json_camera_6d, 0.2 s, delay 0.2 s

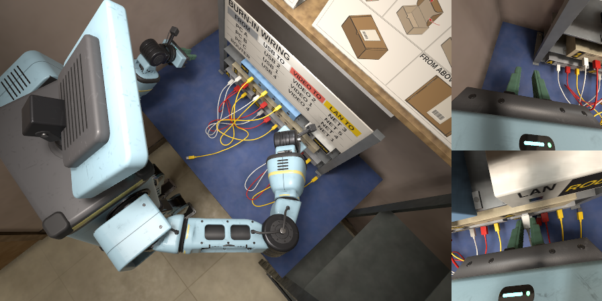R 273 -41 1083, 37 -6 93, 65 73 -21, 15. L -144 -397 1137, 54 -25 80, 65 73 -21, 24. Base. Camera 1166, 0 -28 -96
{"right": {"position": [0.273, -0.041, 1.083], "rotation": [0.666, -0.680, -0.307, 0.647, 0.731, -0.214], "gripper": 0.015}, "left": {"position": [-0.144, -0.397, 1.137], "rotation": [0.536, -0.631, -0.561, 0.647, 0.734, -0.207], "gripper": 0.024}, "base": [0.000, 0.000, 0.000]}

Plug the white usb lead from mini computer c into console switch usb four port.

{"right": {"position": [0.285, -0.049, 1.087], "rotation": [0.663, -0.678, -0.319, 0.645, 0.733, -0.215], "gripper": 0.000}, "left": {"position": [-0.143, -0.398, 1.138], "rotation": [0.537, -0.631, -0.560, 0.647, 0.734, -0.207], "gripper": 0.024}, "base": [0.000, 0.000, 0.000]}
